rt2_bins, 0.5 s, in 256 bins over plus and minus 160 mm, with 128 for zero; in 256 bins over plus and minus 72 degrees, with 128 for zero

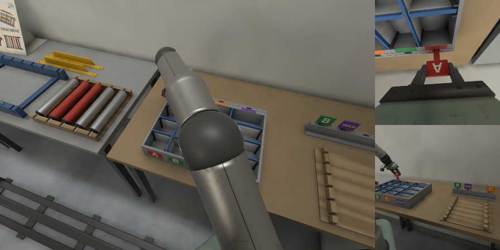R 281 734 127, 44 36 -82, -63 78 0, 53. Base. Camera -28 212 634, 32 50 -80, 84 -54 0

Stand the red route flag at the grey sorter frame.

0 128 128 109 128 128 128 152 128 128 128
